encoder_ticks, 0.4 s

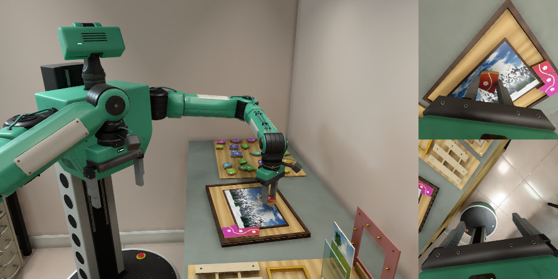R joints 85 49 -58 123 -77 115 -104, 448 -225 293, 0 -1 -100, 0 -100 1, 110. L joints 79 52 -87 101 83 -87 39, 589 288 71, -1 0 -100, -17 -99 0, 38. Torso joints 556. Base. Camera 981 -581 638, -57 75 -35, 80 60 -1
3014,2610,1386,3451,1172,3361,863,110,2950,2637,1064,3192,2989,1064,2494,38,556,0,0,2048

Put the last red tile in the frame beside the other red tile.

3013,2611,1385,3452,1170,3360,862,110,2944,2520,1079,3118,2976,1046,2903,28,557,0,0,2048
